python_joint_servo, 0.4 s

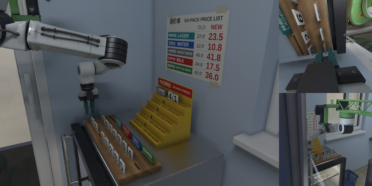R joints 13 79 -112 104 -107 72 2, 633 258 81, 0 0 -100, -100 -6 0, 21. Torso joints 580. Base. Camera 490 -752 492, 37 88 -30, 92 -40 -1
arm.servo_j([0.230, 1.382, -1.952, 1.815, -1.863, 1.252, 0.037])
arm.gripper.move(0.021)
torso.move(0.580)
base.move(0.000, 0.000, 0.000)

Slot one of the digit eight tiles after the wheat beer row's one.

arm.servo_j([0.216, 1.349, -1.978, 1.768, -1.885, 1.231, 0.022])
arm.gripper.move(0.000)
